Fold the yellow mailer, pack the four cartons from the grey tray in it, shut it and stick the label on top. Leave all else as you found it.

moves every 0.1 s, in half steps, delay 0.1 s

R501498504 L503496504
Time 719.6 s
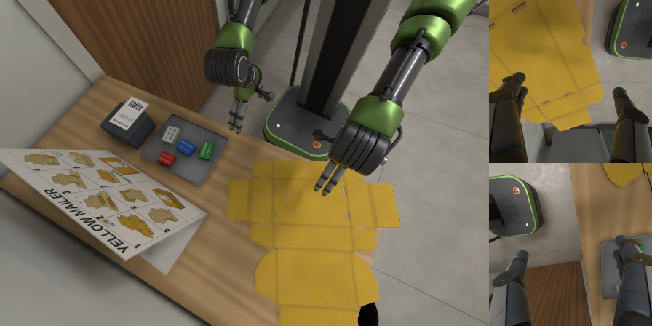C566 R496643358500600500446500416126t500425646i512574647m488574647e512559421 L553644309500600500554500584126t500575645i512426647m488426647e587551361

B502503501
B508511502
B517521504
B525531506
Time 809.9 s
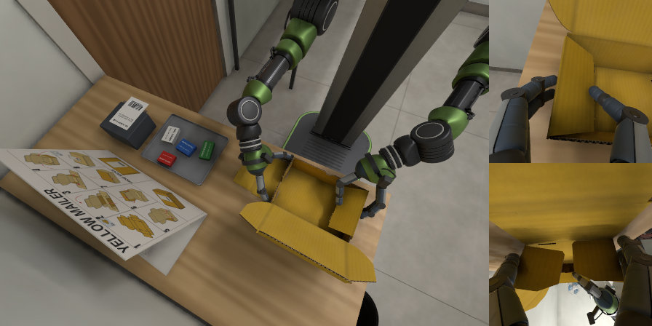C566 R520662307561573470545500589126t500414638i512577645m488579644e543601407 L566656285465567435411497545047t500536644i512473647m488472646e657601376

Rt500494495i500511493m500507495
Rt500494495
Rt500497498m500505497
Rt500501502
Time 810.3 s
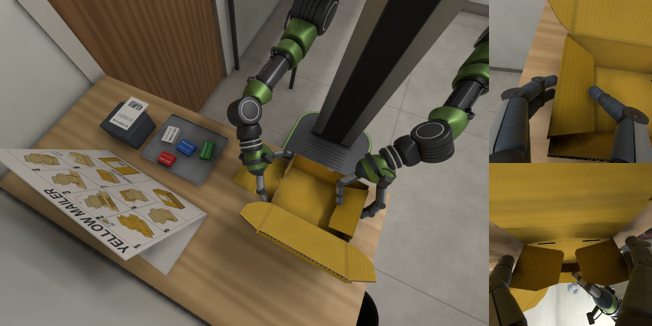C566 R520662307561573470544500590126t500408634i512586640m488586639e543601407 L566656285465567435411497545047t500537644i512474647m488472646e657601376

Rt500504504i500501499m500501499
R506502494
R510502492
hold
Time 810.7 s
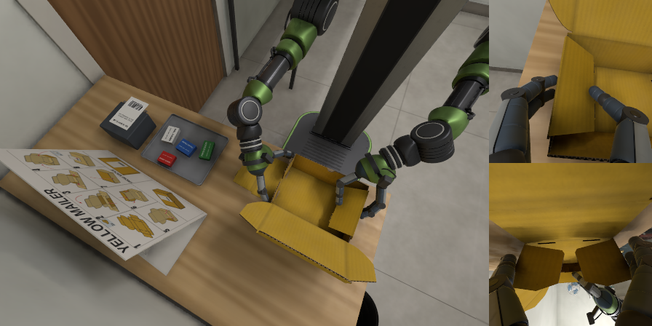C566 R520662307561573470544500590126t500411637i512588638m488587638e543601407 L566656285465567435411497545047t500537644i512474647m488472646e657601376

hold
hold
Rt500502500 L506522499501500493500t500496501i500501500
L502506499502500499500t500501500i500501500m500501500
Rt500502501 L503494496510502513500i500499500m500499500
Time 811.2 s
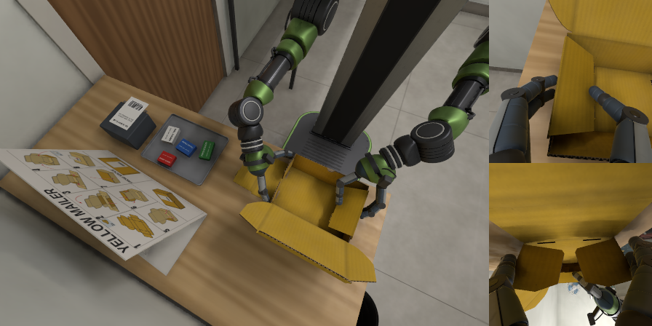C566 R521662306561573470545500589126t500411636i512588638m488588638e543601407 L566656285464567435411497545047t500537644i512473647m488472646e657601376

Rt500501500i500498501m500501500 L504486495520504528500
Rt500504503i500495503m500496503 L506482494527506540500
Rt500510505i500490505m500491505 L506482494530506545500
Rt500513506i500488505m500487506 L509486495529506548500
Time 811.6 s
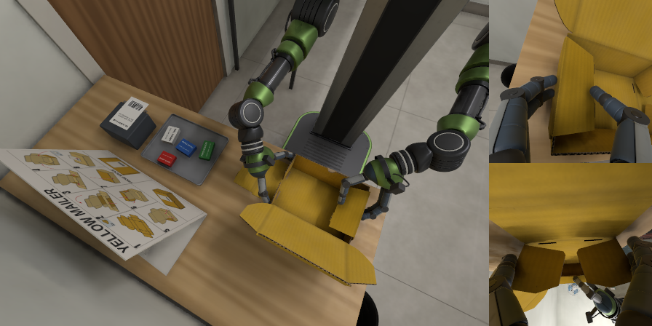C566 R521662305561574470544500590126t500412637i512585640m488589637e543602407 L567654284451567445415475546051t500538644i512472647m488468646e656602377

Rt500509504i500493503m500491504 L510490494529504548500m500504500
R503502501t500503502i500498501m500496502 L512494493527502549500t500500502i500501500m500502500
Rt500507505i500489505m500490506 L512496493526500547500t500496501i500504499m500505499
Rt500511507i500490505m500487508 L509496495517498534500t500492500i500507498m500509498
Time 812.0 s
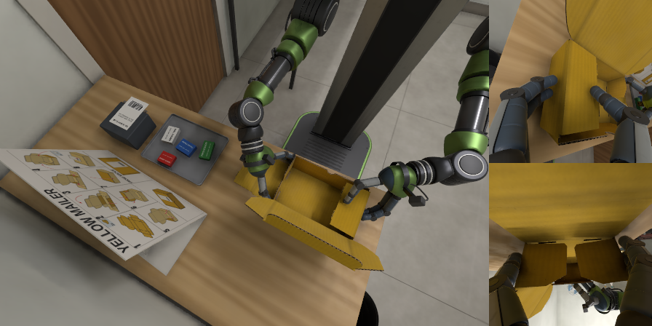C566 R521662306561573470544500590126t500418640i512577643m488583640e543601407 L568652284430558458428443540052t500539645i512472647m488466647e652602375

Rt500510507i500493504m500488508 Lt500491499i500507498m500510498
Rt500508504m500490505 L500498500503500505500t500498500i500502500m500506499
Rt500506503m500493504
Rt500505502i500501499m500493503 Lt500502501i500498501m500505500
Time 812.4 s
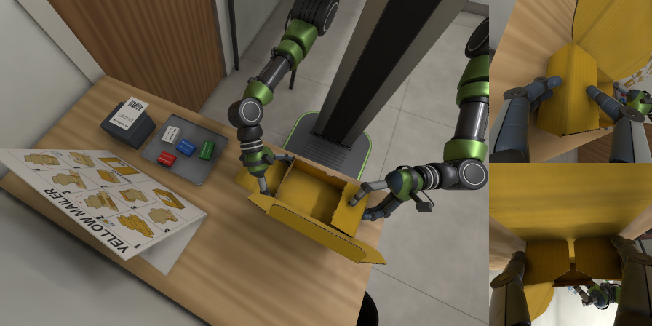C566 R521662306561573470545500590126t500422644i512569648m488579644e543601407 L569651283424553461435433536044t500533645i512478645m488466647e651602374

L499502503t500503501i500497501
Rt500503501m500495502 L499502503499500498500m500504500
Rt500501501i500500501m500498501 L499504503497502495500t500503500i500497500m500503499
Rt500499500i500500501m500501500 L499504503494502490500i500498500m500503500
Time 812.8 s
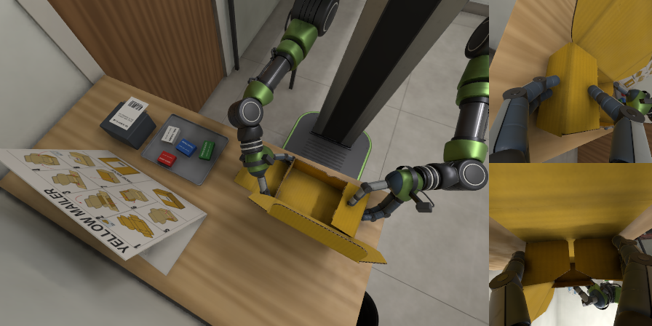C566 R521662306561573470545500590126t500421644i512570647m488579644e543601407 L569651283425553461435434536048t500535645i512475646m488465647e651602373

Rt500498499i500501501m500502499 L499506503492502486500
Rt500498498i500503499m500503498 L497506504491500484500t500501500i500499500
Rt500497497i500504498m500504497 L494506506489500481500
Rt500492494i500515491m500507494 L492508507486500476500t500501500
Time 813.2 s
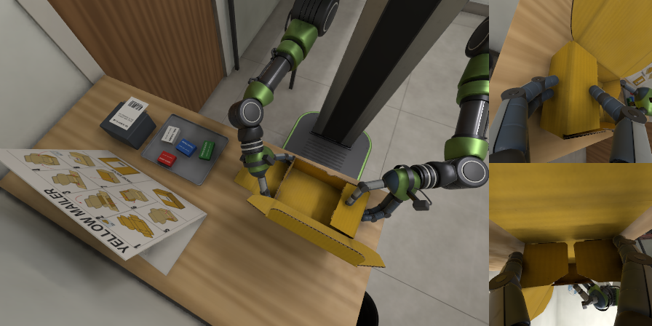C566 R521662306561573470544500590126t500418642i512572647m488583642e543601407 L568653283429557459430441540049t500537645i512474646m488467647e651602374

Rt500492494i500517489 L490508508483500470500i500499500
Rt500493495i500513492m500505495 L490510508483500469500
Ri500505497m500501498 L492510507483500469500
Rt500502501i500499501m500497501 L494510506483500470500t500499500i500501500
